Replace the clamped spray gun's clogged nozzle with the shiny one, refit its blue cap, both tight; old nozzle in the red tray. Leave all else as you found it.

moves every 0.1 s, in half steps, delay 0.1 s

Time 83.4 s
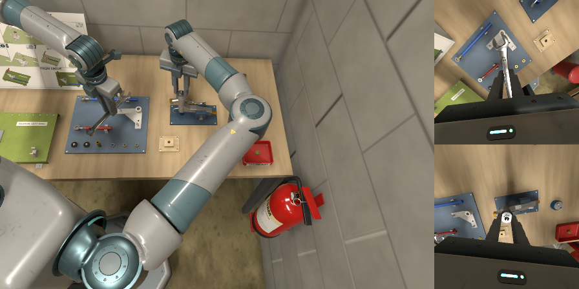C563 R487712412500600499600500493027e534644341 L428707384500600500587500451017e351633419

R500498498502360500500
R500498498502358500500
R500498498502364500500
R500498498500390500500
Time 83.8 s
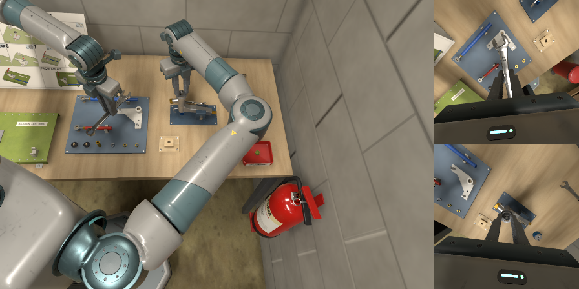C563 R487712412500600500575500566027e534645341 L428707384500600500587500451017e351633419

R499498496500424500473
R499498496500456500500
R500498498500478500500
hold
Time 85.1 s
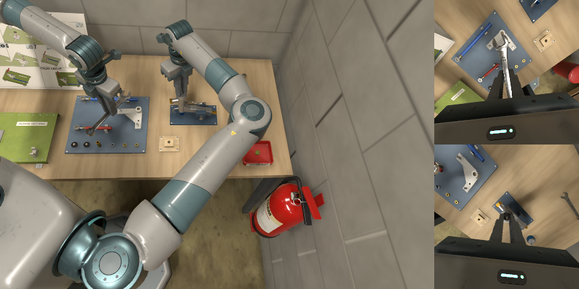C563 R487712412500600499586500551016e534645341 L428707384500600500587500451017e351633419

R499498498500626500500
R499498498500628500500e498494501
R499498498500628500500
R499498498500628500500
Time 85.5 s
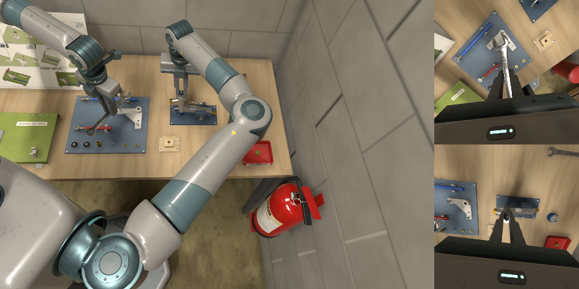C563 R487712412500600499598500482016e534644341 L428707384500600500587500451017e351633419

R499498498500628500500
R499498498500628500500
R499498498500628500500
R499498498500624500500
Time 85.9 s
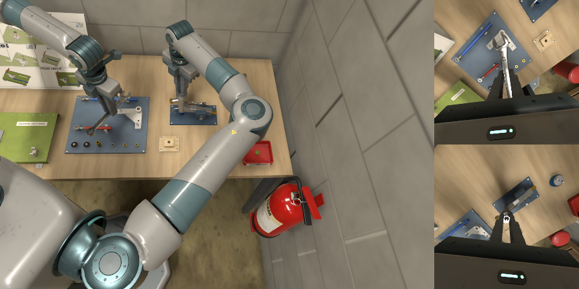C563 R487712412499600500562500421016e534643341 L428707384500600500587500451017e352633419

R499498498500600500500
R499498498500572500500
R499498498500540500500
hold
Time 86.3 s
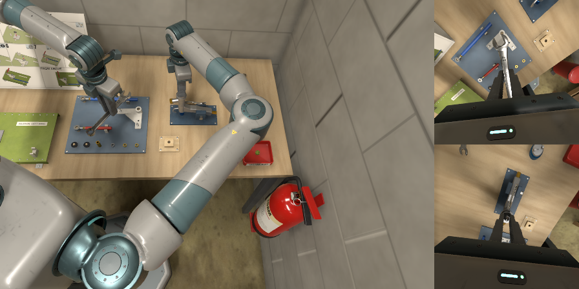C563 R487712412499600500519500402016e534643341 L428707384500600500587500451017e351633419

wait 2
R499498498500502500500
hold
R499498498500502500514
hold
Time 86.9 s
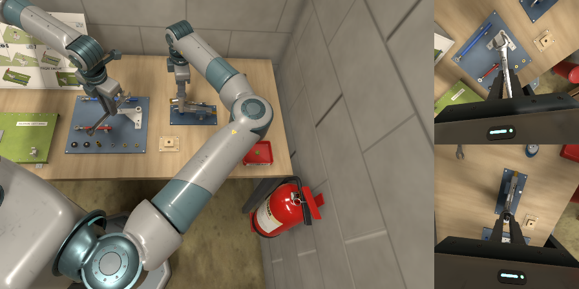C563 R487712412500600500517500401016e534643341 L428707384500600500587500451017e351633419

hold
hold
R501496496
R501490496
R501480496
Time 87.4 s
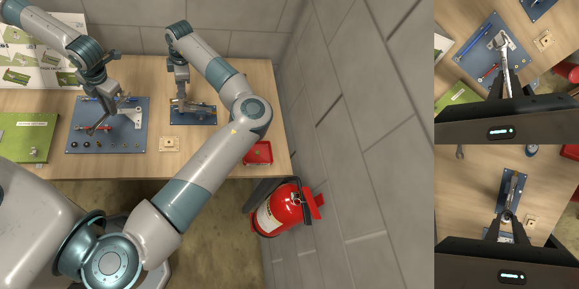C563 R487712412500600500516500401030e534643341 L428707384500600500587500451017e351633419

R503470497500498500500
R509464496500490500500 L507496498
R519460497500476500500 L517496496500502500500
R536464495500454500504 L540496496500504500500
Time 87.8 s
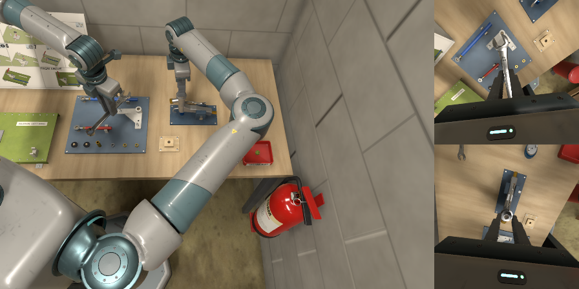C563 R488707412500600500519500402030e534640340 L429707384500600500587500451017e353633419

R555474493500432500500 L565496496500504500500
R575484490500412500506 L594496495500506500500
R587492489500398500500 L617496492502508500500
R594498488500390500503 L632496492502508499500e627498488
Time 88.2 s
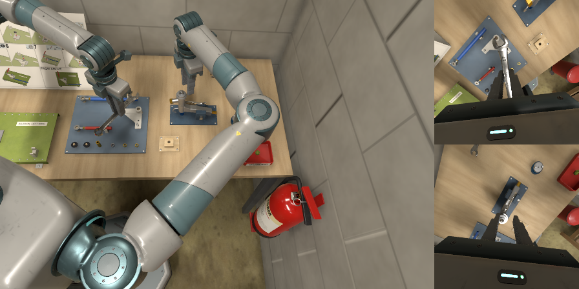C563 R497703411500600499555500416037e539639336 L440707384500600499586500448017e366633419

R594500488500386500500 L636496491500508498500e630500481
R594500488502384500503 L629498495500508498500e619504478
R594498488502382500500 L614500499e605508477
R594498488500382500503 L591506508500506498500e579512481
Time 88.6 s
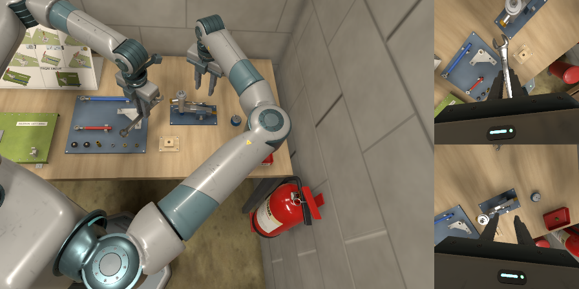C563 R512704410500600500594500466043e545641330 L461707383499600500583501444017e386633416

R594498488500382500500 L564512518
R591500490500382500504 L539516524
R587504491500382498500 L521518524
R579514491500382498500 L510516519
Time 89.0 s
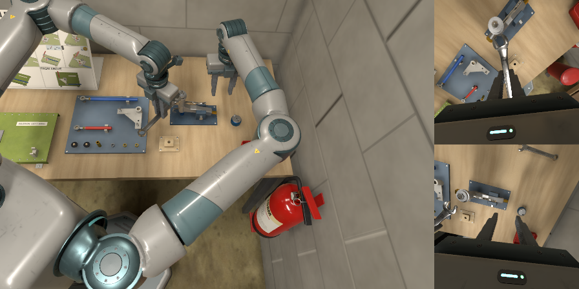C563 R528704408499600499595501532050e549642325 L472709386499600500582500443017e393635414

R570528493500382498500 L503512511
R555546493500382500506 L500508506
R541564494500382500500
R528576495500384500503
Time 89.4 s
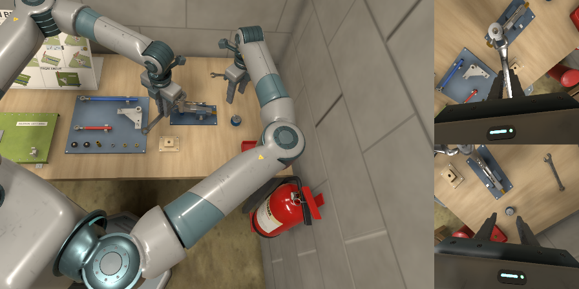C563 R539709407500600499555501584056e551646323 L473712388500600500582500443017e393637414

R522586495500384500500
R517586496502388500500
R515586498502398500500
R511578497502416499503
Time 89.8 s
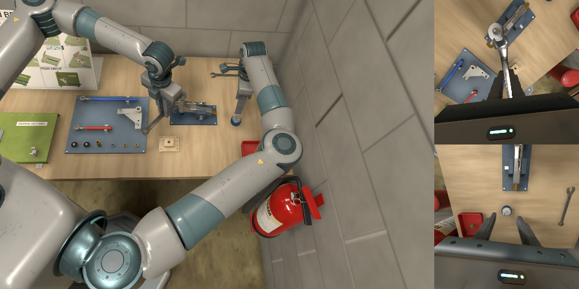C563 R544723407500600500493500600059e552654322 L474712388500600500582500443017e393637414

R507568498500438498500
R502552499500460498500
R500534498
R498520500
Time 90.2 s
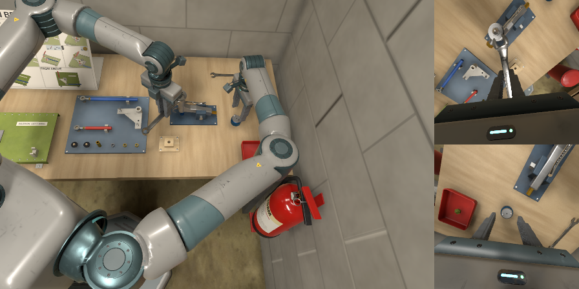C563 R545734407500600500460500592062e552659322 L474712388500600500582500443017e393637414

R499508498500498500500
hold
hold
hold
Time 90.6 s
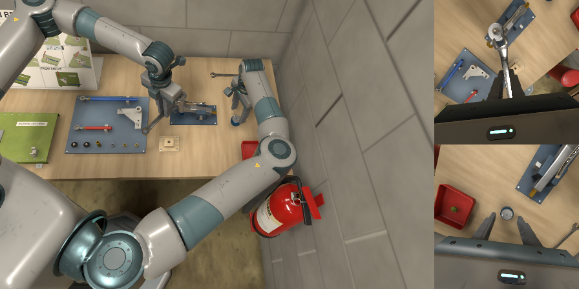C563 R545737407500600500458500591062e552659322 L473712388500600500582500443017e393637414

hold
hold
R496496499
R494496500
hold
R496496499
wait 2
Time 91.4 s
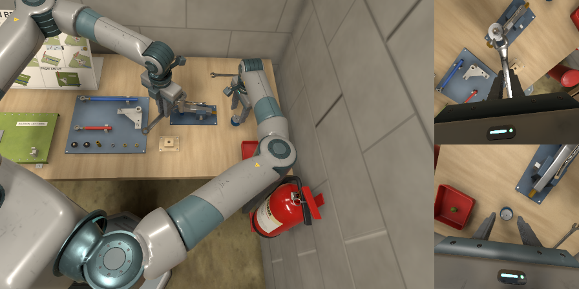C563 R545736407500600500458500591062e551659322 L473712388500600500582500443017e393637414

R497506497
R496518499
R496534499
R496544499
R496550499
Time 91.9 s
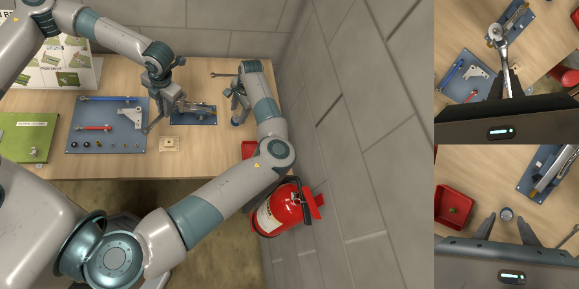C563 R545740407500600500458500591062e551662322 L473712388500600500582500443017e393637414

R496548499
R498536500
R498524500
R496512499
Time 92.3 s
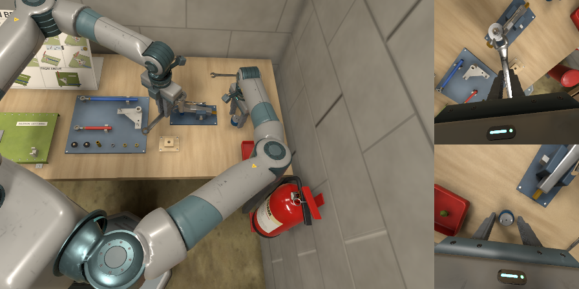C563 R545748407500600500458500591062e550665323 L474712388500600500582500443017e393637414

hold
hold
hold
R499498498500500500460
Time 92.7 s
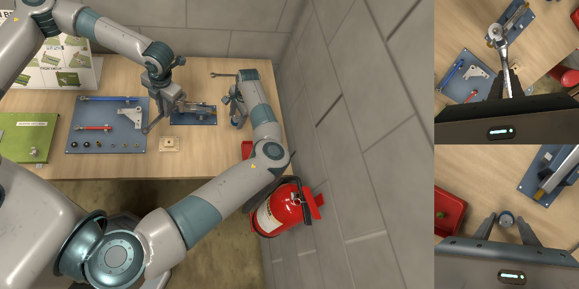C563 R545749407500600500458500591062e550666323 L473712388500600500582500443017e393637414

R499498498500500500460
R499498498500500500460
R499498498500500500490
R499498498500500500490
R498498500500500500490
hold
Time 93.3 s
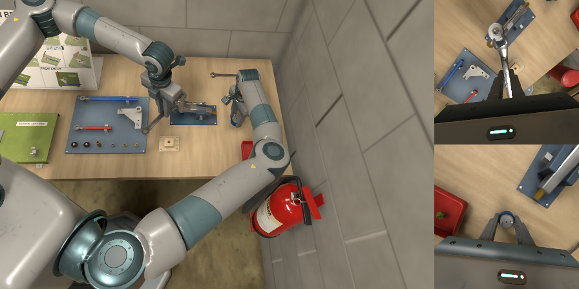C563 R545749407500600500458500591043e550666323 L473712388500600500582500443017e393637414

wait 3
L498498501
L499498504
L500498506
L500498508
L500498508
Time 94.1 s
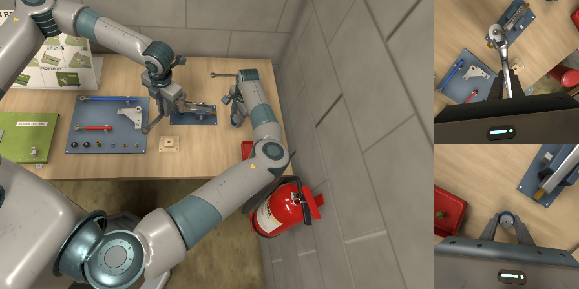C563 R545749407500600500458500591043e550666323 L474712389500600500582500443017e393637414

L500498508
L502496509
L501496511
L501496511
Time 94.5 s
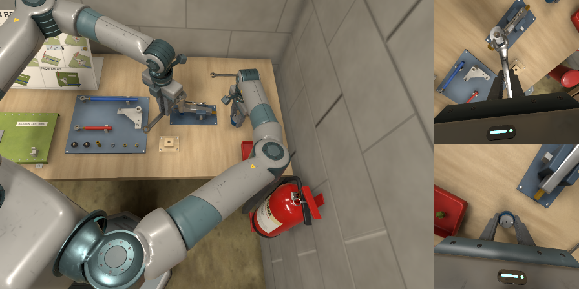C563 R545749407500600500458500591043e550666323 L474712391500600500582500443017e393637414

L501498511
L501498513
L503498513
L501498511
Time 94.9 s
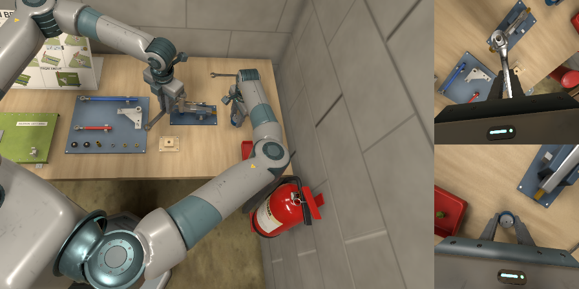C563 R545749407500600500458500591043e550666323 L475712393500600500582500443017e393637415

hold
hold
hold
L493496502502506499500
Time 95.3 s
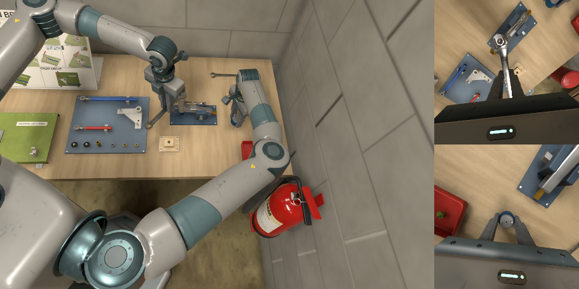C563 R545749407500600500458500591043e550666323 L475712394500600500582500443017e393638414

L488496507502516499500
L480496514500530498500
L474498520500540500500
L471498526500546500500e473500508
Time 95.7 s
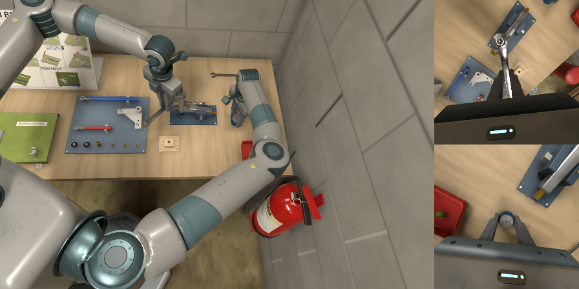C563 R545749407500600500458500591043e550666323 L473712395500600500574500432017e390638415

Re494498507 L472498528500550500500
L473498533502552500500
L475498533502552500500
L478498532502546500500
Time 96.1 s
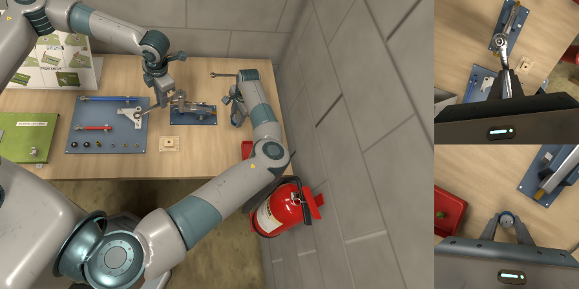C563 R545749407500600500458500591043e550665323 L469712399500600499553499415018e386638417

L483498527502536500500
L487498519502524500500
hold
hold
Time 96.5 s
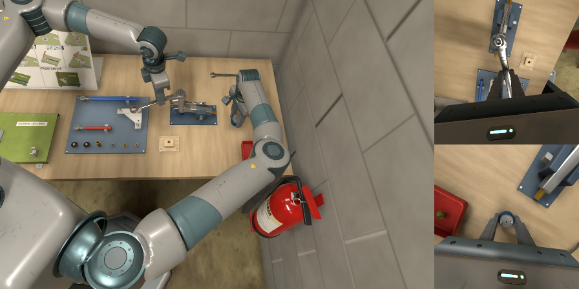C563 R545749407500600500458500591043e550665323 L468712401501600499540498409019e384639417

hold
hold
R496494499 L494498509504500501500
R496488499 L495498505504492501500
R496476499 L498498501504488501500
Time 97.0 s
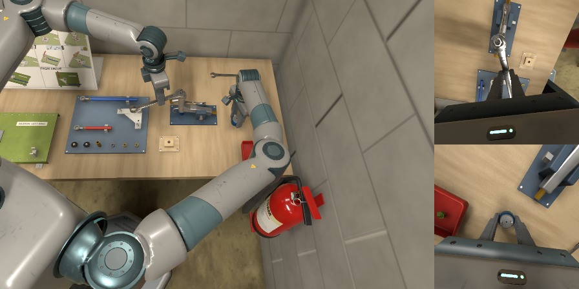C563 R545749407500600500458500591043e550665323 L468712401501600498541498409019e384639417

R496464499 L499498498504486501500
R498454500500498500500 L493498494504490501500
R498446500 L488498489
R496436499500492500500 L476498480
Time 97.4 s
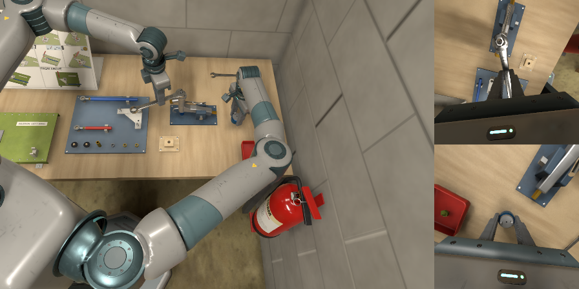C563 R545744407500600500458500591043e551662323 L468712401501600500547499412017e384639417

R492426498500486500500 L466496471
R486420497500476500500 L458490463
R484414500500468500500 L455482458
R477410500500462500500 L464476448500504500500
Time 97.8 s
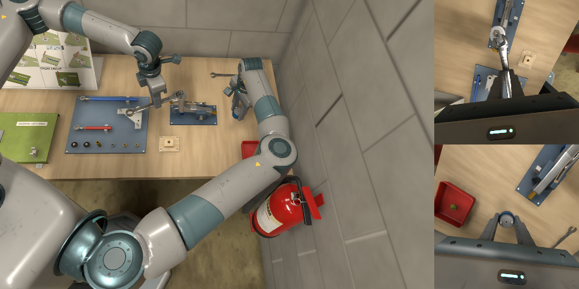C563 R544732407500600500450500586043e552656322 L463711396501600501548500412017e380638418

R475406502500458500500 L477474436500510500500e503480497
R473406500500456500500 L493484420500516500500e522482493
R471406499500454500500 L505498404498522501500
R467412500500454500500 L516526395498528501500
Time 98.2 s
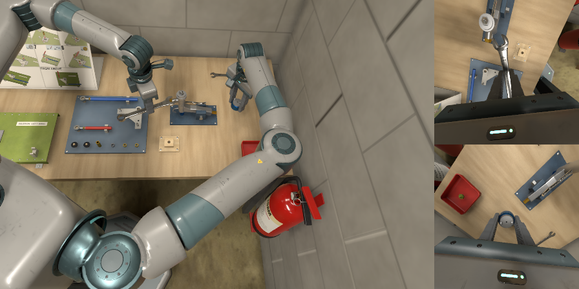C563 R540717408500600500431500572043e552648322 L460708386501600501542500409017e383635417

R461420501500454500500 L522552394500534502500
R450436504498454500500 L523578399500536500500
R437454505498454500500 L522596404500536500500
R420472505500454500500 L519606414499534498500
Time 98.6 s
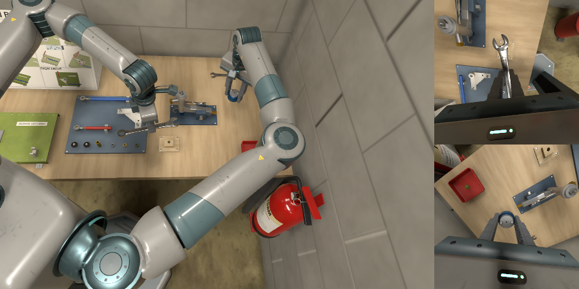C563 R534705408500600500414500552043e550642325 L464717369500600501525501403017e395642414

R410484506500454500500 L517612424499530498500
R404492505500454500500 L513610441499524498500
R402496506500454500500 L507606456500518500500
R402498506500454500500 L502592474
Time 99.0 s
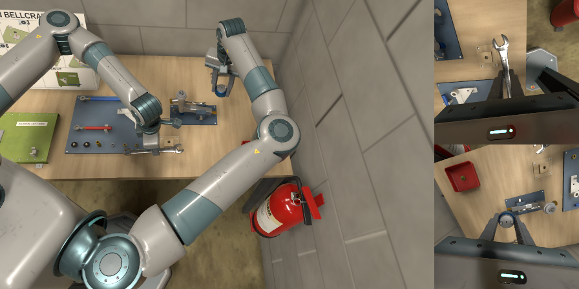C563 R520703409500600500404500527043e546642329 L467736357500600500509500400017e404655411

R401498508500454500500e464494536 L499576487
R401498508500454502500e462494538 L497552495
R402496506500454502500e459500541 L499532498
R406500505500454500500e459506539 L498516500
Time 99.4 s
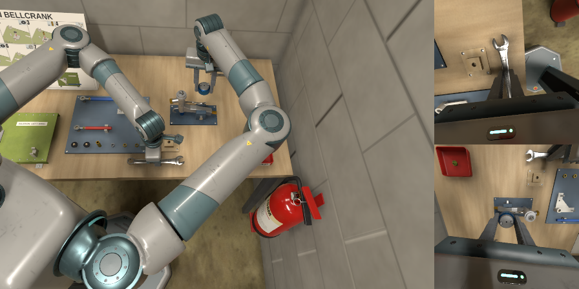C563 R504703411500600500400500501043e540641335 L468748355500600500506500400017e406662409

R412504505500458500500e460508537 L498506500
R427512504500464500500e466512531
R441520504500474500500e471516526
R463528501502482500500e484520515
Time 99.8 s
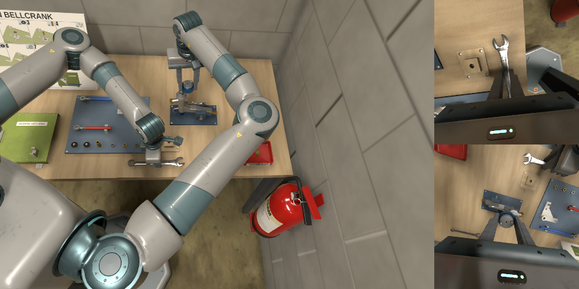C563 R490704412500600500402500478043e535642340 L468750355500600500506500400017e405663409

R480532499 Le500494502
R490528498
R496520499
L499498498500500500500
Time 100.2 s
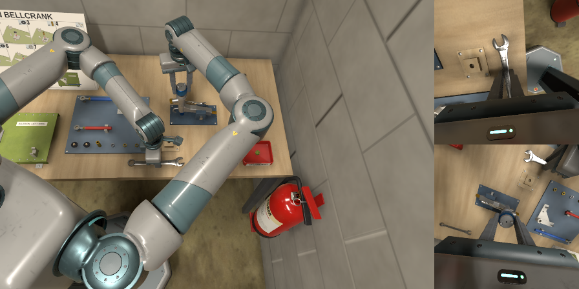C563 R487709412500600501404500473043e534644341 L468750355500600500506500400017e406662409

R498504500
hold
hold
hold
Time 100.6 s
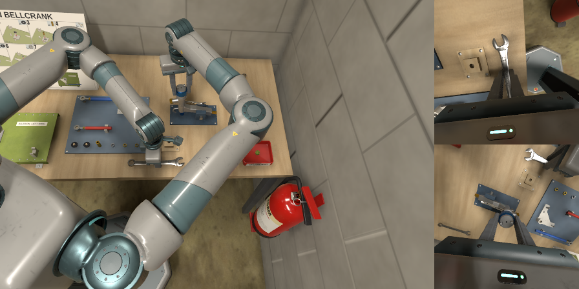C563 R487710412500600501404500473043e534645341 L468750355500600500506500400017e406662409

L499500498500500500521
R499500496
R499502496
R499504496498510500500
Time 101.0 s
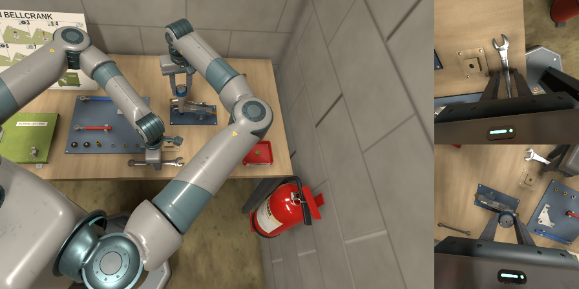C563 R487711412500600501404500473043e534645341 L468750355500600500506500400038e406662409

R499504496498520500500
R499506498500526500500
R497506497500528500500
R499504498500520500500
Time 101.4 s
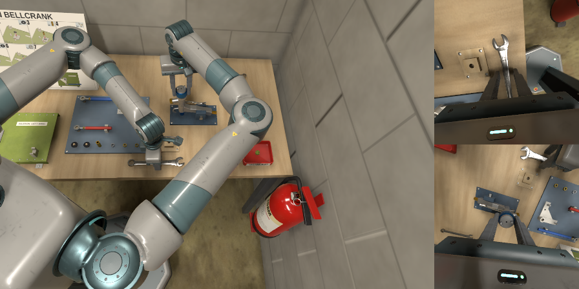C563 R487712412500600500401500485043e534646341 L468750355500600500506500400038e406662409

hold
hold
hold
hold
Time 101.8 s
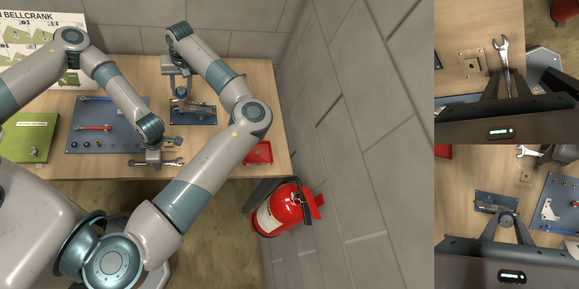C563 R487712412500600500401500489043e534646341 L468750355500600500506500400038e406662409

R498498500500504500500 L498494500
R498500500500510500500 L498488500
R496502499500522500500 L498476500
R497504497500536500500 L499464498
R497502497500552500500 L497448495
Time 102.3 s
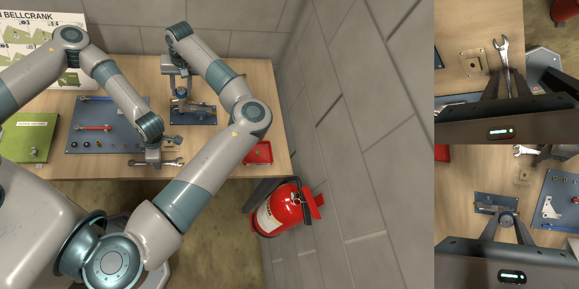C563 R487713412500600500400500500043e534646341 L468747355500600500506500400038e405660410

R497502497500568500500 L494436490
R497502497500592500500 L490426475
R496502499500616500500 L484424457
R496502499500632498500 L480432441
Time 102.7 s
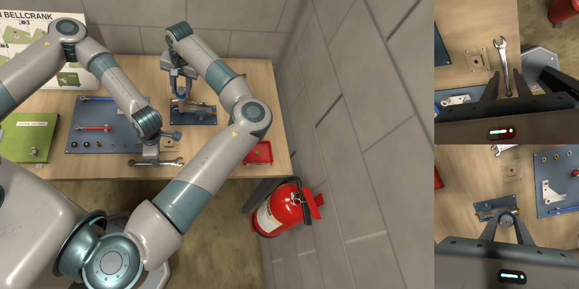C563 R487713412500600500411500546043e534646341 L466736352501600500506500400038e406653410

R496502499500638498500 L475442434
R496502499500640498500 L480458441
R496502499500642498500 L482472456
R498502500500642500500 L488486472
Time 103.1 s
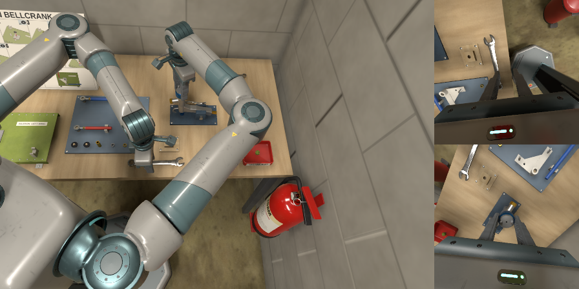C563 R487713412500600500469500595043e534646341 L463728343501600500506500400038e411649408

R498502500500642500500
R498502500500642500500
R498502500500642500500
R498502500500642500500 L498498500
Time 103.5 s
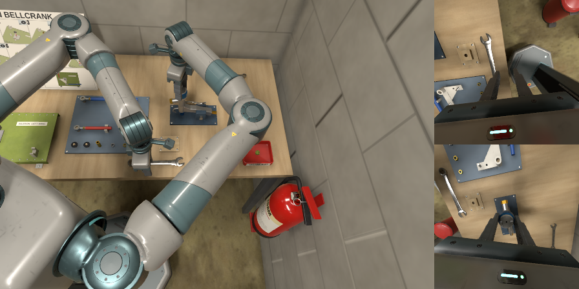C563 R487713412500600500547500588043e534646341 L463728341500600500506500400038e412648407

R498502500500642500500e495496505
R499502498500642500500
R499502498500642500500
R499502498500642500500
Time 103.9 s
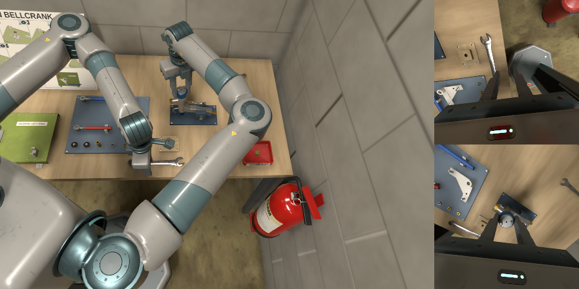C563 R487713412500600500596500528043e534645341 L463727341500600500506500400038e412648407

R499502498500642500500
R499502498500640500500
R499502498500640500500
R499502498500642500500
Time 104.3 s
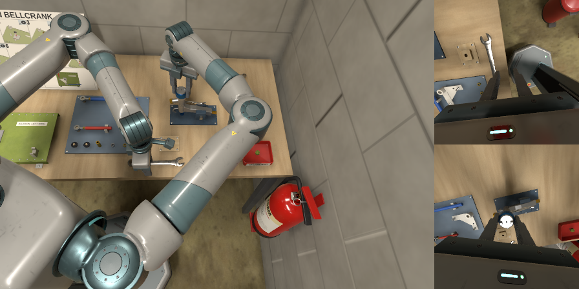C563 R487713412500600500587500451043e534645341 L463727341500600500506500400038e412648407

R499502498500642500500
R499502496500642500500
R499502496500642500500
R497502495500642500500e498494501
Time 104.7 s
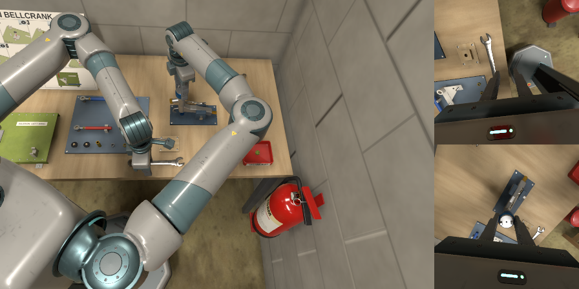C563 R487713412500600500525500403043e534645341 L463727341500600500506500400038e411648407

R497502497500636500500
R497502497500610500500
R497502497500578500500
R497502497500544500500
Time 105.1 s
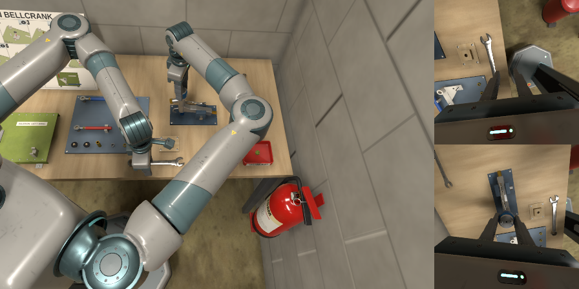C563 R487713412500600500461500408043e534643341 L463727341500600500506500400038e411648407

R497502497500522500510
R497502497500508500500
R499500498500496500500
R499498498500476500500
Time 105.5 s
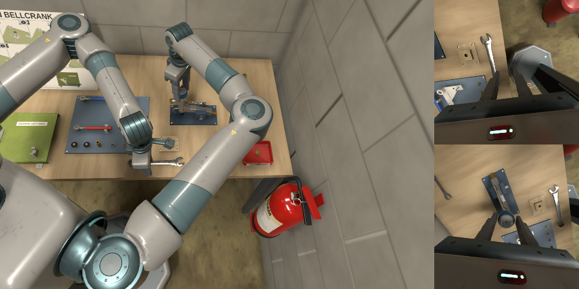C563 R487714412500600500453500412053e534643341 L463727341500600500506500400038e411648407

R499498498500450500500
R498498500500418500500
R498498500500390500500
R498498500500372500500
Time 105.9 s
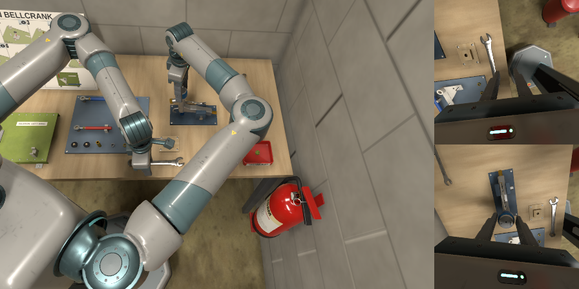C563 R487713412500600500491500400053e534644341 L463727341500600500506500400038e411648407

R499498498500366500500
R499498498500364500500
R499496498500362500500
R498496500500362500500
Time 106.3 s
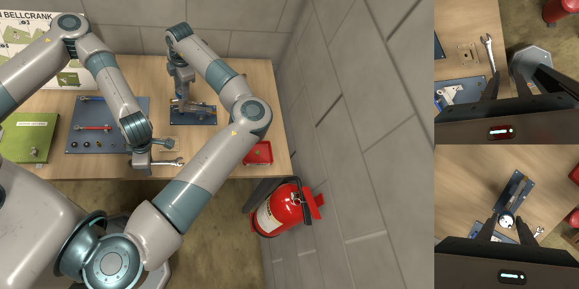C563 R487713412500600500562500422053e534645341 L463727341500600500506500400038e411648407

R498496500500362500500
R496498499500362500500
R496498499500362500500
R497498497500360500500
